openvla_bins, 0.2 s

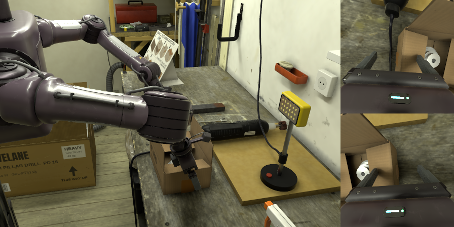R 75 207 1021, 30 73 61, 24 57 -79, 110. L 9 84 1246, 35 83 45, 26 37 -89, 110. Base. Camera 765, 1 -88 -48

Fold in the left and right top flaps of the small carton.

130 138 126 117 129 125 255 126 131 139 139 127 131 255 128 128 128
